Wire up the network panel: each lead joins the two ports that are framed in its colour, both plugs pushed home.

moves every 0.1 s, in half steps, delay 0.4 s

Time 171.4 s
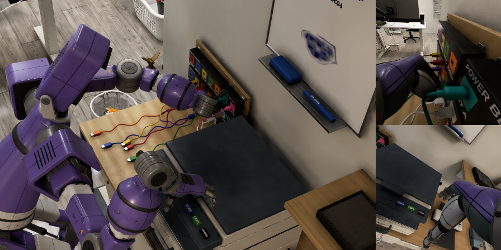C545 R513801480500600500593500538096t515488623i521606624m504606625r487607622e460816453 L541874654548580535559500420000t513462623i515438626m506455562r490456556e463825636

Lt499500500i500499500
Lt499500499i500498500
Lt499500499i500498500
Lt499501500i500498500
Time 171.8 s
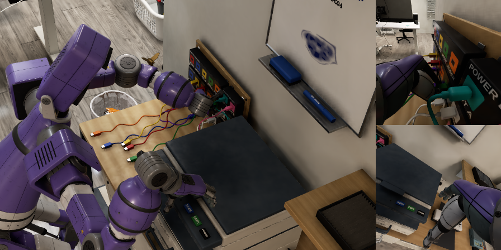C545 R513801481500600500593500538096t515488623i521606624m504606625r487607622e460816453 L540874654552580531550500414001t514463623i515438626m506455562r490456556e461823644

Lt499506500i499495500m500500502r500501502
Lt501508500i500497499r500502505
Lt501506500i500500499m500501507r500503506
Li500501500m500503506r500502507
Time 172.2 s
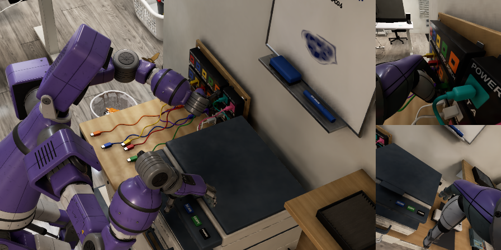C545 R513801481500600500593500538096t515488623i521606624m504606625r487607622e460816453 L540874654553580528546500411005t514465623i515436626m506455562r490456556e459822646

Lt501500501m500501506r500501505
Li500501500m500500505
Lm500499504r500500502
hold
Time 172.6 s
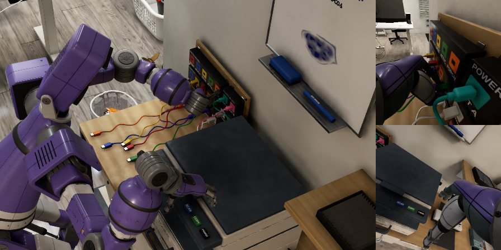C545 R513801481500600500593500538096t515488623i521606624m504606625r487607622e460816453 L540874654553580528546500411013t514472624i515433625m506455566r490459560e459822646

hold
L486482496497504506500t500498500i500501500
L475464491491510516500t501490498i501510498m500500499r500500499
L465454494484518529500t500498500i500502500m500500501r500501500
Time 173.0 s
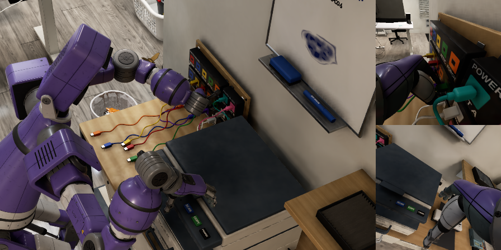C545 R513801481500600500593500538096t515488623i521606624m504606625r487607622e460816453 L540874654553580528546500411012t515472625i515433625m507457574r490460566e459822646

L461462496480526540500t501492498i501507498m499500500r500500499
L463472499477530546500t500503501i500498501m500500501r500500501
L469486501475532547500
L471494504472534545500
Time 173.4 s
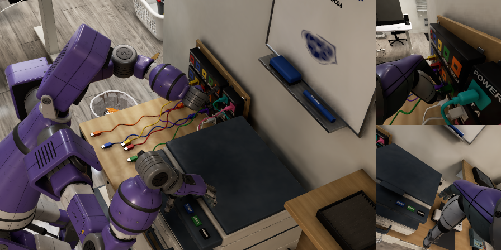C545 R513801481500600500593500538096t515488623i521606624m504606625r487607622e460816453 L536869653549585522542500409004t515467624i516439625m507457573r490460566e458819649

L470500503470538541500i499499500e489486517
L468506504469538539500
L465510503470540537500
L462514502467540531500
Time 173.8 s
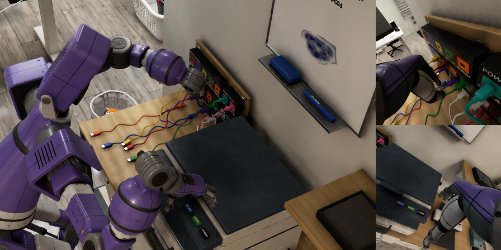C545 R513801481500600500593500538096t515488623i521606624m504606625r487607622e460816453 L527865651517598495519492402007t515469625i516437625m507457574r490460567e454813656

L460520501465542528500
L458524502463544524500
L458524502464544522500
L460524501462544518500
